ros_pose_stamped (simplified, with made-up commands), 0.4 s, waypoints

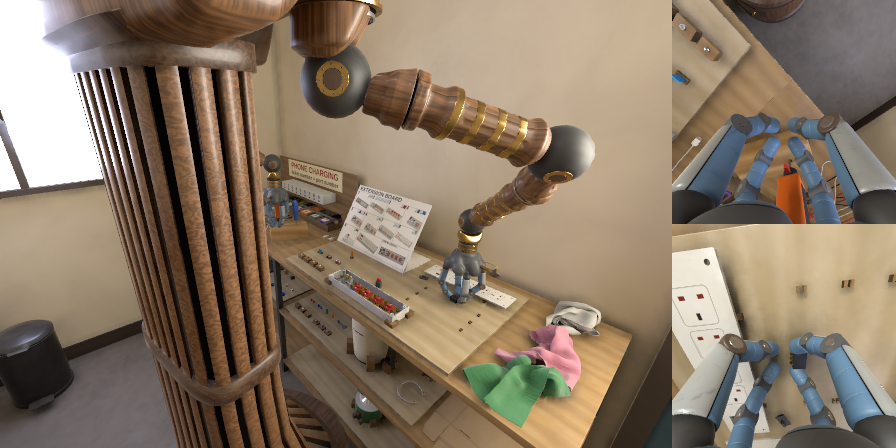R 603 -385 31, 0 0 -100, -45 89 0, 32, tips 0 -24 177, 26 -2 178, -2 28 178, -22 0 176. L 497 452 130, 0 0 -100, -98 18 0, 24, tips 0 22 179, 21 0 179, 0 -21 179, -22 0 179. Camera -393 -626 677, 72 58 -37, 63 -78 0
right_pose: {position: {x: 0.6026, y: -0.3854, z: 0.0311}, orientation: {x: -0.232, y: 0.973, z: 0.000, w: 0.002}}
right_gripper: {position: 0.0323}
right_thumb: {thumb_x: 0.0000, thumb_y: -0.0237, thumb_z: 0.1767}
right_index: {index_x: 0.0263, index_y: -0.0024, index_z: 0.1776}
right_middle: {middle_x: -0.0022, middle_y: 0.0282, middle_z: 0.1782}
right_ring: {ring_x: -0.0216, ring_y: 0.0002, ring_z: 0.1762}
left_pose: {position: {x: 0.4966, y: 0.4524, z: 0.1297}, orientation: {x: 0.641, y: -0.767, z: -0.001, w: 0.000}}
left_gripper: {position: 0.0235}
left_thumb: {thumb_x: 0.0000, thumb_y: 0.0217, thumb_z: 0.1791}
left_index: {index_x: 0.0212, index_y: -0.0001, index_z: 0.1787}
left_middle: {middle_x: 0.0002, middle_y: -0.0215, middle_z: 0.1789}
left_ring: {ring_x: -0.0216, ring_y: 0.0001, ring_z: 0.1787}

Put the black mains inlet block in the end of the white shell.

right_pose: {position: {x: 0.6007, y: -0.3851, z: 0.0339}, orientation: {x: -0.231, y: 0.972, z: -0.023, w: 0.037}}
right_gripper: {position: 0.0177}
right_thumb: {thumb_x: 0.0000, thumb_y: -0.0253, thumb_z: 0.1773}
right_index: {index_x: 0.0230, index_y: 0.0003, index_z: 0.1762}
right_middle: {middle_x: 0.0003, middle_y: 0.0240, middle_z: 0.1765}
right_ring: {ring_x: -0.0219, ring_y: 0.0003, ring_z: 0.1760}
left_pose: {position: {x: 0.4968, y: 0.4525, z: 0.1294}, orientation: {x: 0.638, y: -0.770, z: 0.001, w: 0.003}}
left_gripper: {position: 0.0237}
left_index: {index_x: 0.0207, index_y: -0.0002, index_z: 0.1784}
left_middle: {middle_x: 0.0002, middle_y: -0.0216, middle_z: 0.1789}
left_ring: {ring_x: -0.0216, ring_y: 0.0000, ring_z: 0.1787}
